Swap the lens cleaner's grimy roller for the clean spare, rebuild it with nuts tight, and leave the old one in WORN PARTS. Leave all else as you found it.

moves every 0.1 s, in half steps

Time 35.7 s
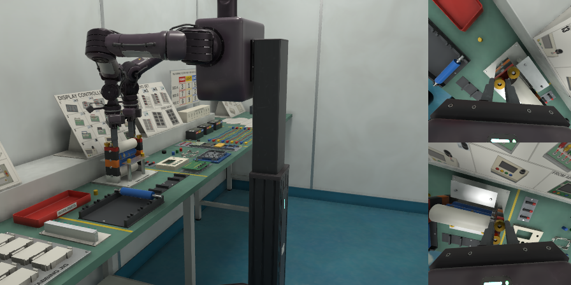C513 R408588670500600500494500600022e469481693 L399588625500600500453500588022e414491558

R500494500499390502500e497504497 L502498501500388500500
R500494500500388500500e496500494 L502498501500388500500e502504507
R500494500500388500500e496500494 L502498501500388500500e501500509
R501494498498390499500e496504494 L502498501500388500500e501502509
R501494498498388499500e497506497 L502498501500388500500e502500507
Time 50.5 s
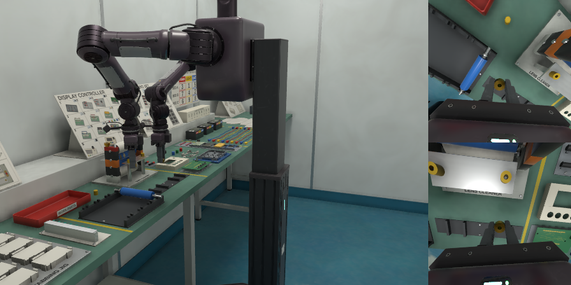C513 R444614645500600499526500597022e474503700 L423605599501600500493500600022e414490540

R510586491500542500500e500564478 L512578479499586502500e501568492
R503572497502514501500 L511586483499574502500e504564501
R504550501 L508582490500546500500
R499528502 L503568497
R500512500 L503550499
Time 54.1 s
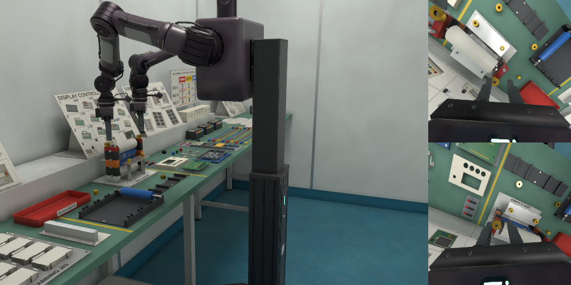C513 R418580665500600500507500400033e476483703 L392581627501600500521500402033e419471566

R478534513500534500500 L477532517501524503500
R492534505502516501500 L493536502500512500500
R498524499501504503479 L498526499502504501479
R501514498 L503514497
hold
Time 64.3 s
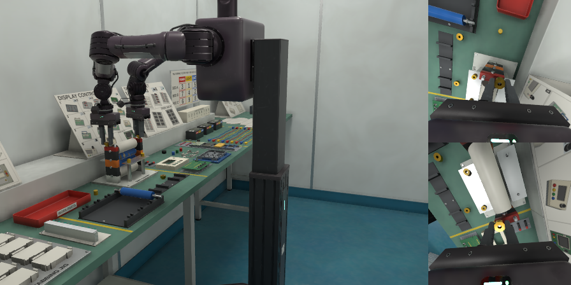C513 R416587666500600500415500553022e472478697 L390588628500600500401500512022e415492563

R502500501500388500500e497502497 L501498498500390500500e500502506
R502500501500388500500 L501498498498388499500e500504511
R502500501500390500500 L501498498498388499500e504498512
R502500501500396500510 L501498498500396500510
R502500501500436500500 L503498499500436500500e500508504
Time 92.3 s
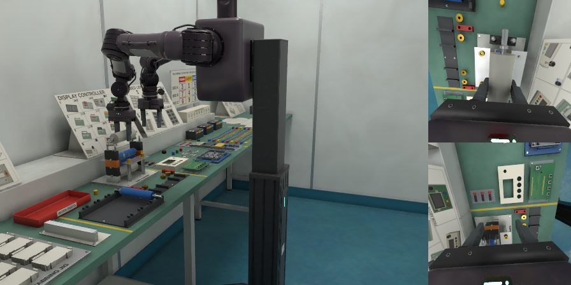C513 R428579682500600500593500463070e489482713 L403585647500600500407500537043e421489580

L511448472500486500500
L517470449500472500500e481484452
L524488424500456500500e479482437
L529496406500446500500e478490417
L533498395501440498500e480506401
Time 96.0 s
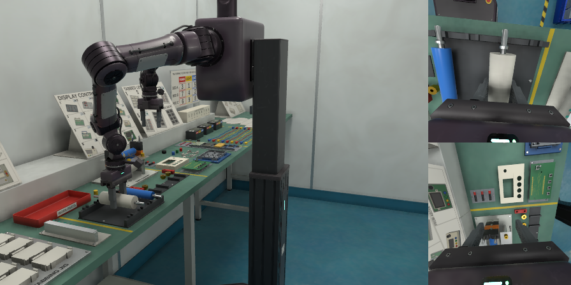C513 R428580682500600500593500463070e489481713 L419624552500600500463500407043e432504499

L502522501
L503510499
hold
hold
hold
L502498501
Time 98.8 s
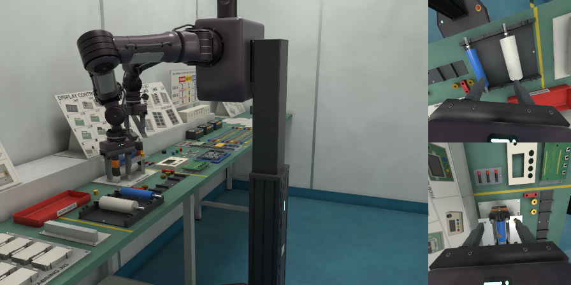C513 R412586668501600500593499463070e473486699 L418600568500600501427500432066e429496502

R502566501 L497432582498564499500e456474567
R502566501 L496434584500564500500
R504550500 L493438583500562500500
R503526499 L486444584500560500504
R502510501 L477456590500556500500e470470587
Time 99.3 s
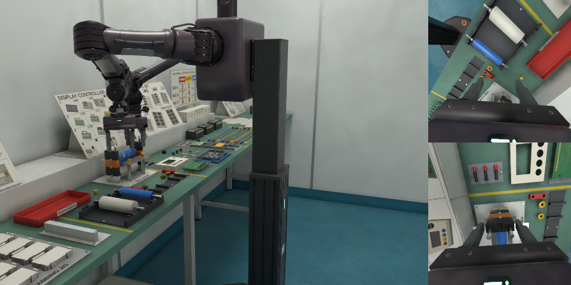C513 R411599668500600500593500463070e470494697 L414583591500600500401500485070e418488520

L467468592500550500500e475456600
L459480592500542500500e482464598
L451490591499538502500
L450498588499536502500
L451500584502534501500
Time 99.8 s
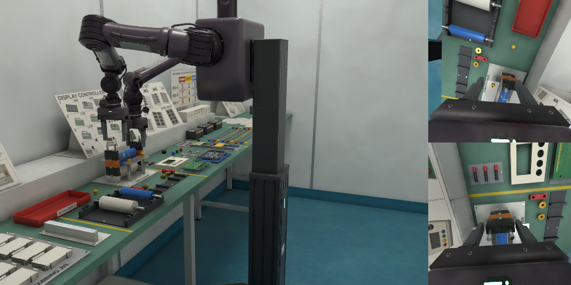C513 R411599668500600500593500463070e471494697 L401580616500600499403500524070e414482547

L458502572502528501500
L467508554502522501500
L482530530502514501500
L494552511
L499566502
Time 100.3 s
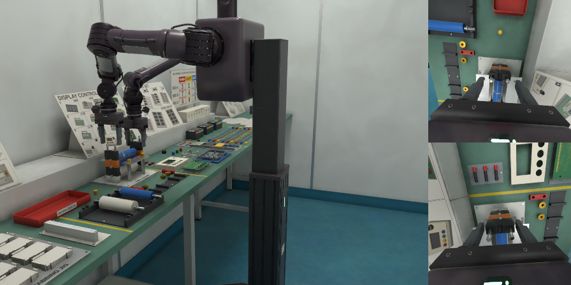C513 R412599668500600500593500463070e471494697 L395589627500600500407500537070e415486562

L501570498
L501554496
R503498499500500500477 L503530499499500502477
L503510499
hold
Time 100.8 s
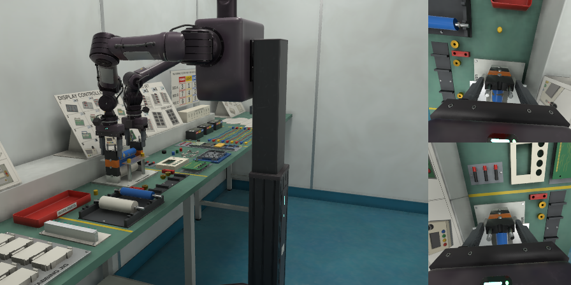C513 R412599668500600500593500463070e471494697 L395599627500600500407500537070e415494565

hold
hold
R503500499
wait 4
L501498498
L499500497
hold
hold
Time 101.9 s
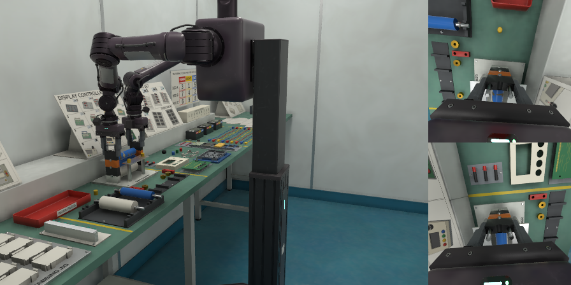C513 R412599668500600500593500463057e471494697 L395599627500600500407500537057e415494565

R501498498 L499496497
R501486498 L499486497
R501470498e499480497 L501470498
R503450499 L501448498
R503434499 L501432498
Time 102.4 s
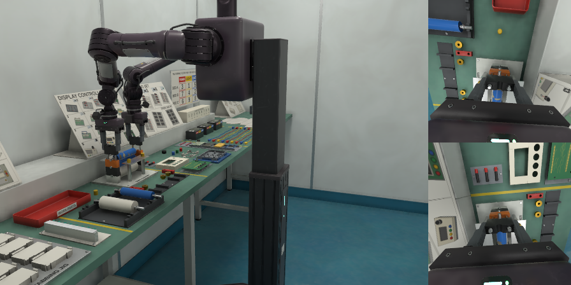C513 R412591668500600500593500463057e471490698 L395591627500600500407500537057e415490563

R503428499 L501428498
R503432499 L501432496
R509444505 L512444496
R517458511 L527456495
R530476522 L550476493
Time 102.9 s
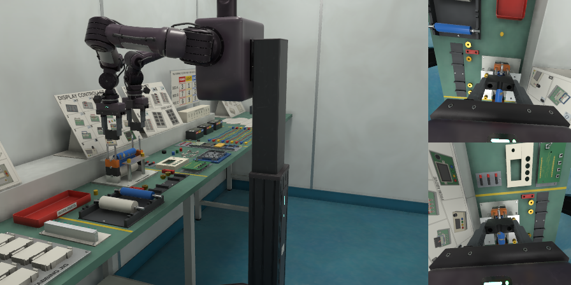C513 R414576670500600500593500463057e475482702 L398577626499600500407499537057e415482559

R543490533 L570494490e500494489
R554496544e542492537 L588508488
R559498548e549490540 L594514488
R550498538 L590534493
R533500525 L578554497
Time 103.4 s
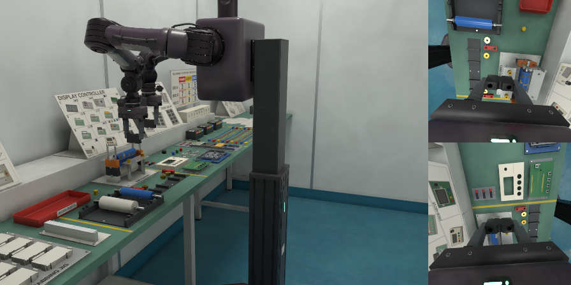C513 R427576681500600499593500463057e488480712 L422582624499600500407500537057e414483556

R515500512 L559574501
L544586503
L537590505
L534592506e509552533
L528592506
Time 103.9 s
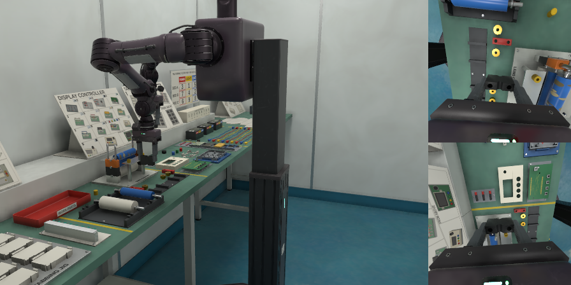C513 R428576682500600500593500463057e490480713 L433607626500600499407500537057e416498565

L520590503
R503498497 L511580500
L503566499
L501544498
L501526496
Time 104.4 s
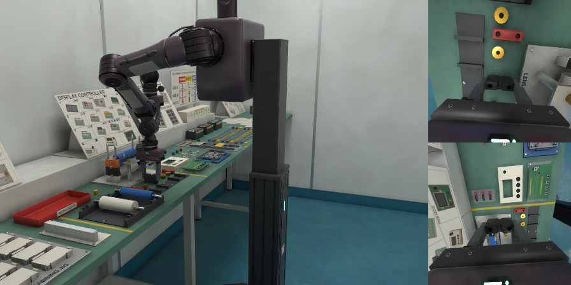C513 R428576682500600500593500463057e490480713 L434625627500600500407500537057e419511569

L501512496
hold
hold
hold
L501498498
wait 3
L501498498500500500513
hold
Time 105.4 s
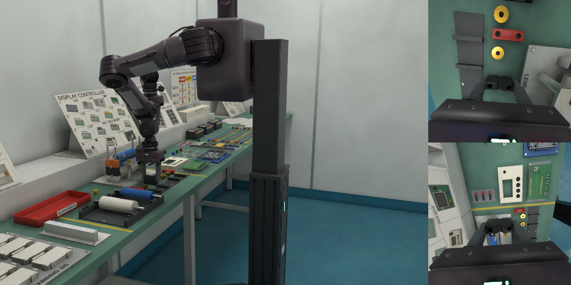C513 R428576682500600500593500463057e490480713 L434626626500600499407500537057e419512569

hold
hold
hold
hold
hold
L501484496
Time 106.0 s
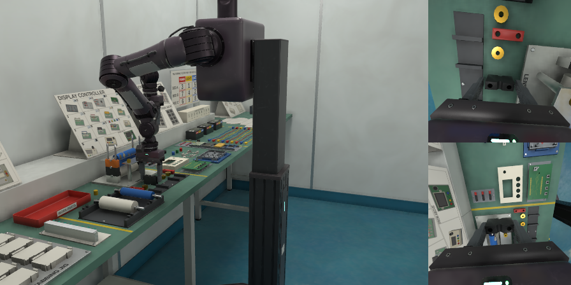C513 R428576682500600500593500463057e490480713 L434626626500600499407500537070e419512570

L503464499
L500436500502500501497
L497414501500500500490
L488406508500500500500e489444494
L484406515500500500481e493442497
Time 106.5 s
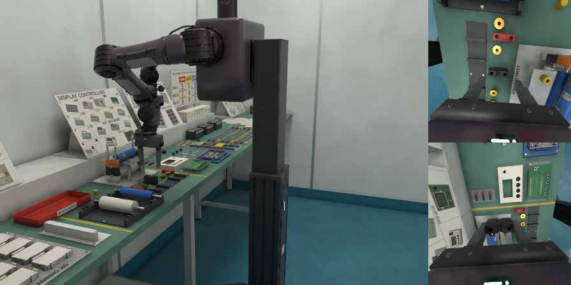C513 R428576682500600500593500463057e490480713 L434610627500600500407500537070e416501566

L478406519e496448500
L474406522498500499487e497450503
L465414530e501454509
L451426535e507450520
L437450538500500500500e512460530
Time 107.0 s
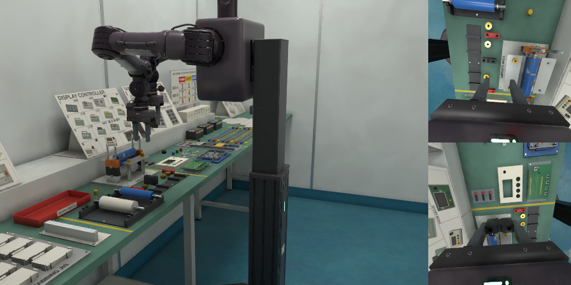C513 R428576682500600500593500463057e490480713 L424584636500600500407500537044e417487568

L424470544
L424486542
L431498536
L450514524
L472530513
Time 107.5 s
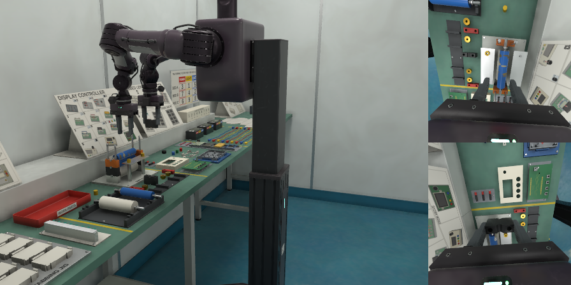C513 R428576682500600500593500463057e490480713 L405581647500600499407500537044e421486579

L486554503
L496576499
L501584496
L503578497
L501558496e515532518
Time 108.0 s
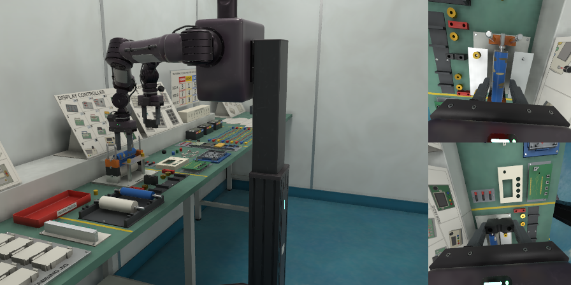C513 R428576682500600500593500463057e490480713 L403601647500600499407500537044e423498584

L503534497e511520515
L501514496
L503504497
hold
L501498496500500500478
L501498496
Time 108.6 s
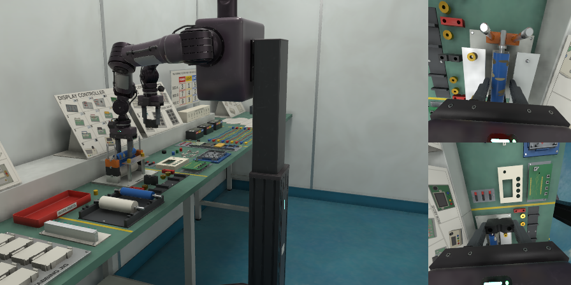C513 R428576682500600500593500463057e490480713 L403606647500600500407500537044e424501585

hold
hold
hold
hold
hold
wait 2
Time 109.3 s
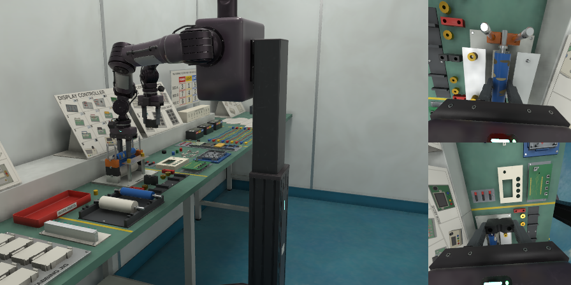C513 R428576682500600500593500463057e490480713 L403606647500600499407500538029e424501585

L501498496502500501504
hold
L502498494
hold
L501498496
hold
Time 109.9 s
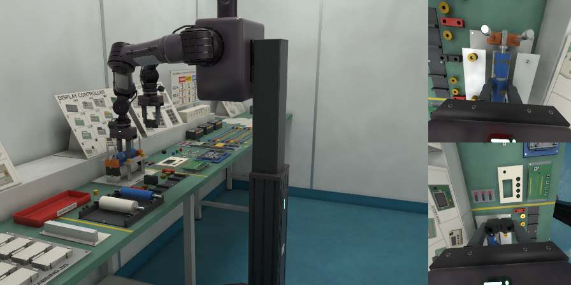C513 R428576682500600500593500463057e490480713 L403606647499600500407500537029e424500585

hold
hold
L501482496
L501464496
L501440496
L503422497
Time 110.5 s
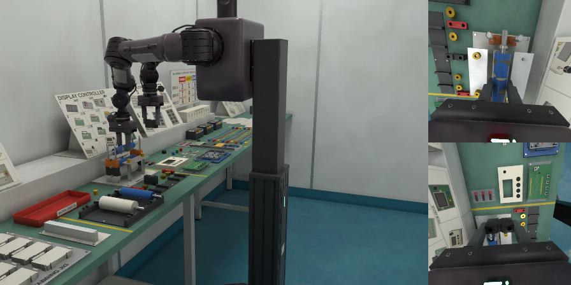C513 R428576682500600500593500463057e490480713 L403597647499600500407499538029e422496582

L501416496
L502424494
L497438484
L489454468e492468476
L478476445
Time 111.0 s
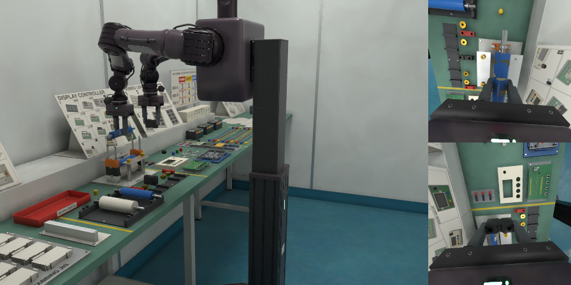C513 R428576682500600500593500463057e490480713 L401580643499600500407499538029e420485576

L469490422
L462498407
L459498399
L458498397
L458498397e494490431
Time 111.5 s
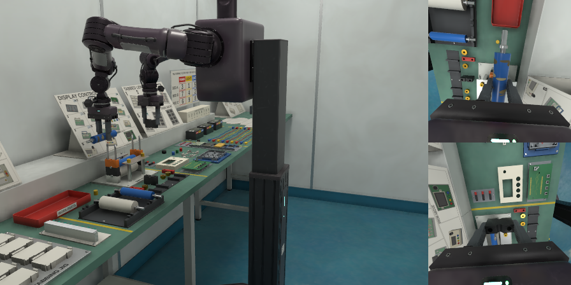C513 R428576682500600500593500463057e490480714 L389580617500600500407500538029e414483554

L459500399e499488435
L459498399
L459500397
L457498398
L459498399
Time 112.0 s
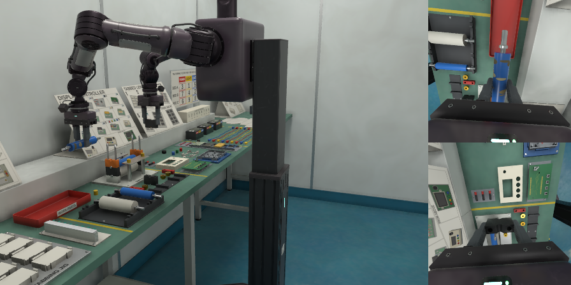C513 R428576682500600500593500463057e490480714 L377581589500600500407500538029e415481534

L461498404
L469498424e508494473
L479496447e504494491
L490496475
hold
